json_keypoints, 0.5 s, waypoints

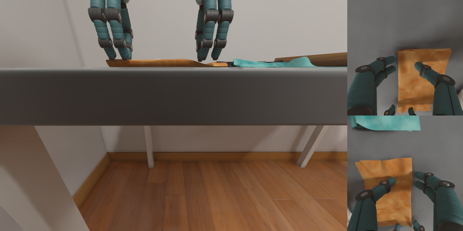R 452 -66 30, -1 0 -100, -100 -6 1, 40, tips 0 -29 146, 12 29 147, -12 28 147. L 444 104 30, 0 0 -100, 100 5 0, 41, tips 0 30 146, 12 -28 147, -12 -28 146. Base. Head 0 23. Camera 176 0 2, 92 0 -39, 0 -100 0
{"right": {"points": [453.4, -64.9, 149.7, 482.0, -63.7, 29.4, 421.6, -67.3, 30.2], "thumb": [0.0, -29.1, 145.7], "index": [11.5, 28.6, 146.7], "middle": [-11.5, 28.3, 146.7]}, "left": {"points": [444.4, 104.6, 149.5, 474.4, 106.1, 29.5, 413.9, 102.8, 29.6], "thumb": [0.0, 29.6, 145.7], "index": [11.5, -28.3, 146.6], "middle": [-11.5, -27.8, 146.5]}, "base": [0.0, 0.0, 0.000], "head": [0.002, 0.400]}

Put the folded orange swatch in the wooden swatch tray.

{"right": {"points": [453.6, -65.3, 138.8, 481.4, -64.1, 18.2, 420.8, -67.7, 19.5], "thumb": [0.0, -29.2, 145.7], "index": [11.5, 28.7, 146.9], "middle": [-11.5, 28.1, 146.7]}, "left": {"points": [444.3, 104.9, 139.3, 474.2, 106.3, 19.2, 414.1, 103.1, 19.4], "index": [11.5, -28.5, 146.9], "middle": [-11.5, -27.9, 146.4]}, "base": [0.0, -0.2, 0.000]}
